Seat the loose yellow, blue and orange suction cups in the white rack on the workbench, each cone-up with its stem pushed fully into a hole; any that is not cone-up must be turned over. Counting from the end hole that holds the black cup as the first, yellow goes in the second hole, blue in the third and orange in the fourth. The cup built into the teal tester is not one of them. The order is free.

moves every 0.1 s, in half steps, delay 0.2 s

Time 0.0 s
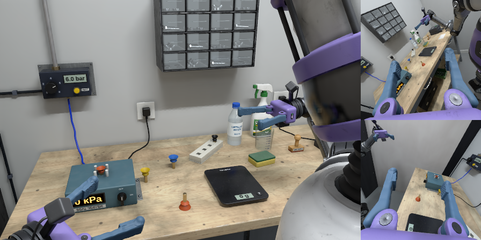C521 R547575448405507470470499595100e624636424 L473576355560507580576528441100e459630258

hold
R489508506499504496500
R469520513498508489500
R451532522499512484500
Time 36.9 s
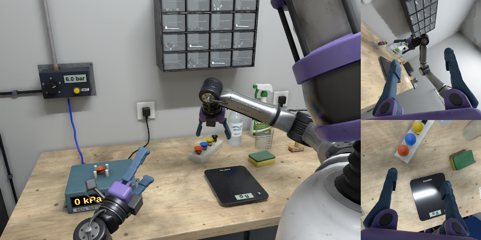C521 R529614505510590542597500475100e597591462 L478594418544466583500407463100e468636296

hold
hold
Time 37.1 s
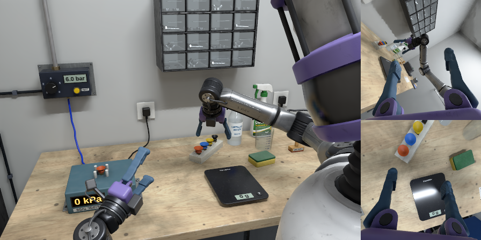C521 R529614505510590542597500475100e597591462 L478594418544466583500407463100e468636296

hold
hold
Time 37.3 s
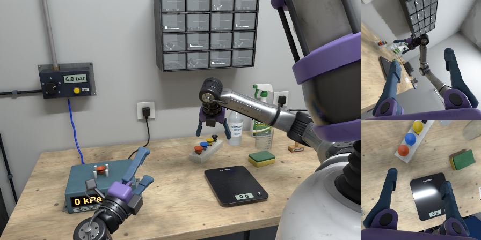C521 R529614505510590542597500475100e597591462 L478594418544466583500407463100e468636296

hold
hold
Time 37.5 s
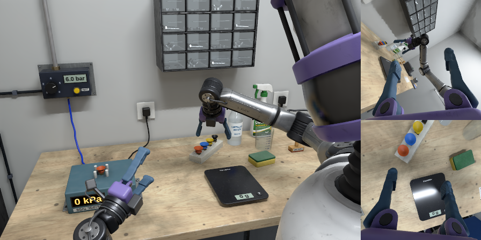C521 R529614505510590542597500475100e597591462 L478594418544466583500407463100e468636296

done
